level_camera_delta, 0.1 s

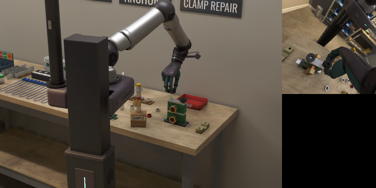R 161 796 2073, 0 100 0, -60 0 -80, 27, tips 15 26 124, 24 69 126, 6 68 125, -10 43 56, -22 42 51. Base. Camera 969, 0 37 93, 100 0 0

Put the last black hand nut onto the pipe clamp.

R495511494500468500485t501513497i499493498m500495499r500500500l501499500 B500500500
